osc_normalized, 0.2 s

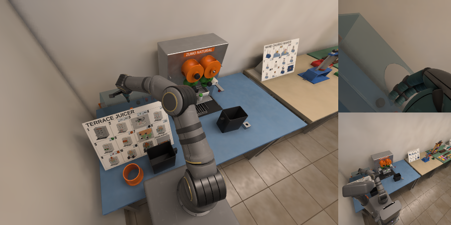R 642 159 223, 0 0 -100, 100 0 0, 39, tips 13 14 104, 18 65 105, 4 65 105. Base. Camera 12 132 786, 60 -23 -77, -36 -93 0

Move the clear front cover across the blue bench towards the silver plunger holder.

[0.000, 0.000, 0.000, 0.000, 0.000, 0.000, 0.24, 0.000, 0.015, 0.000, 0.000, -0.014, 0.000, 0.000, -0.020, 0.000, 0.000, 0.000, 0.000]
